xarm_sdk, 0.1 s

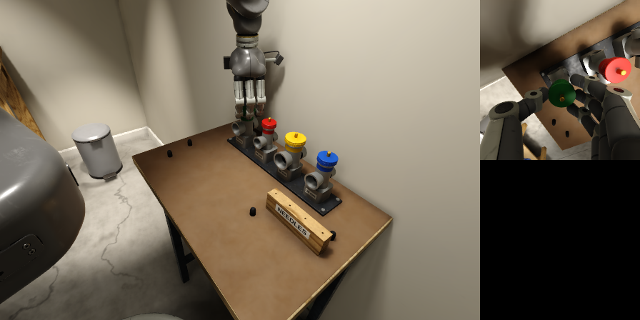R 692 95 136, 2 -4 -100, -73 -69 2, 43, tips 0 -31 176, 30 26 177, 0 35 179, -30 25 177. Camera 118 -279 458, 65 45 -61, 58 -81 3
arm.set_servo_cartesian([691.9, 94.9, 136.3, 179.1, -2.3, -46.6])
arm.set_gripper_position(240)
arm.move_thumb(0.0, -31.0, 175.6)
arm.move_index(30.3, 26.0, 177.0)
arm.move_middle(0.0, 35.4, 178.9)
arm.move_ring(-30.3, 25.1, 176.9)

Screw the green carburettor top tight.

arm.set_servo_cartesian([691.7, 95.2, 136.1, 179.1, -2.3, -48.3])
arm.set_gripper_position(157)
arm.move_thumb(0.0, -23.6, 173.6)
arm.move_index(30.3, 25.6, 177.0)
arm.move_middle(0.0, 25.4, 176.9)
arm.move_ring(-30.3, 24.4, 176.9)
